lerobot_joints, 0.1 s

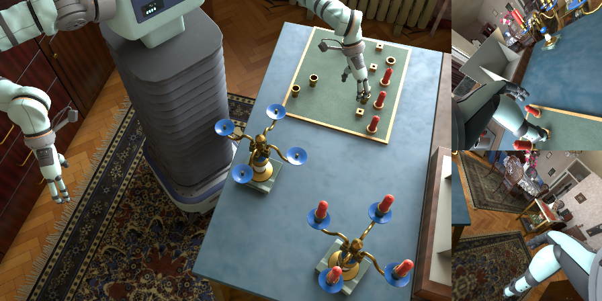R joints -29 90 31 125 84 -80 81, 360 -471 337, 1 0 -100, 90 -43 1, 81, tips 12 -8 104, 17 86 105, 4 87 105. L joints 16 42 -3 98 66 -83 31, 493 366 179, 0 -3 -100, -99 11 0, 68, tips 13 1 104, 20 -79 105, 5 -79 105. Torso joints 353. Base. Camera 986 -366 1258, -44 24 -87, 57 82 -6
{"right_j1.pos": -29.2, "right_j2.pos": 90.1, "right_j3.pos": 30.7, "right_j4.pos": 124.7, "right_j5.pos": 84.2, "right_j6.pos": -79.9, "right_j7.pos": 81.0, "right_grip.pos": 100, "right_thumb_x.pos": 12.4, "right_thumb_y.pos": -7.6, "right_thumb_z.pos": 103.8, "right_index_x.pos": 17.3, "right_index_y.pos": 86.3, "right_index_z.pos": 105.2, "right_middle_x.pos": 4.0, "right_middle_y.pos": 87.2, "right_middle_z.pos": 104.8, "left_j1.pos": 15.8, "left_j2.pos": 42.3, "left_j3.pos": -2.8, "left_j4.pos": 98.4, "left_j5.pos": 65.8, "left_j6.pos": -83.3, "left_j7.pos": 31.2, "left_grip.pos": 84, "left_thumb_x.pos": 12.9, "left_thumb_y.pos": 1.1, "left_thumb_z.pos": 104.4, "left_index_x.pos": 19.9, "left_index_y.pos": -79.2, "left_index_z.pos": 105.4, "left_middle_x.pos": 5.0, "left_middle_y.pos": -79.4, "left_middle_z.pos": 105.0, "t1.pos": 352.7, "forward.pos": 0.0, "left.pos": 0.0, "turn_left.pos": 0.0}

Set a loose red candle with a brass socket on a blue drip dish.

{"right_j1.pos": -29.2, "right_j2.pos": 90.1, "right_j3.pos": 30.7, "right_j4.pos": 124.7, "right_j5.pos": 84.2, "right_j6.pos": -79.9, "right_j7.pos": 81.1, "right_grip.pos": 100, "right_thumb_x.pos": 12.4, "right_thumb_y.pos": -8.1, "right_thumb_z.pos": 103.8, "right_index_x.pos": 17.3, "right_index_y.pos": 87.0, "right_index_z.pos": 104.7, "right_middle_x.pos": 3.9, "right_middle_y.pos": 87.0, "right_middle_z.pos": 104.8, "left_j1.pos": 16.4, "left_j2.pos": 43.3, "left_j3.pos": -0.6, "left_j4.pos": 89.5, "left_j5.pos": 65.5, "left_j6.pos": -77.3, "left_j7.pos": 23.4, "left_grip.pos": 85, "left_thumb_x.pos": 13.0, "left_thumb_y.pos": 1.6, "left_thumb_z.pos": 104.4, "left_index_x.pos": 19.9, "left_index_y.pos": -79.4, "left_index_z.pos": 105.4, "left_middle_x.pos": 4.9, "left_middle_y.pos": -79.2, "left_middle_z.pos": 105.0, "t1.pos": 352.7, "forward.pos": 0.0, "left.pos": -0.1, "turn_left.pos": 0.0}
